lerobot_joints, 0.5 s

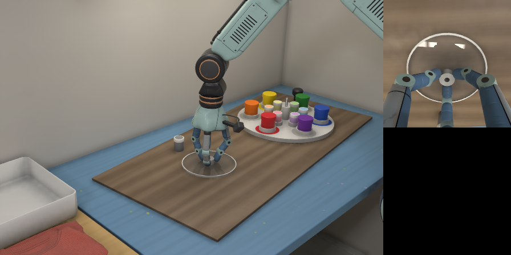R joints -22 35 99 -6 37 -31, 454 195 28, 0 1 -100, 54 84 1, 22, tips 0 -20 147, 17 9 147, -16 9 147. Torso joints 230. Base. Camera -228 1122 628, 57 -71 -41, -78 -63 1
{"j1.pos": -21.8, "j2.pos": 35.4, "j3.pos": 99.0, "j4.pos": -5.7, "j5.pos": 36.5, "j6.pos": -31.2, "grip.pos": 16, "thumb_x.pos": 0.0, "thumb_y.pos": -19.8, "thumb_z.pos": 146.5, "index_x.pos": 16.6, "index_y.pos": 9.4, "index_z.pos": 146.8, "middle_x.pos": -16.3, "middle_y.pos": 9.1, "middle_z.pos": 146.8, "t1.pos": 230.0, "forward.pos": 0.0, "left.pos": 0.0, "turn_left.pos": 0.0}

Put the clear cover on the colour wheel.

{"j1.pos": -21.7, "j2.pos": 33.6, "j3.pos": 99.6, "j4.pos": -5.5, "j5.pos": 37.6, "j6.pos": -31.5, "grip.pos": 2, "thumb_x.pos": 0.0, "thumb_y.pos": 3.9, "thumb_z.pos": 132.3, "index_x.pos": -13.7, "index_y.pos": -8.3, "index_z.pos": 124.6, "middle_x.pos": 13.4, "middle_y.pos": -7.4, "middle_z.pos": 124.4, "t1.pos": 230.0, "forward.pos": 0.0, "left.pos": 0.0, "turn_left.pos": 0.0}
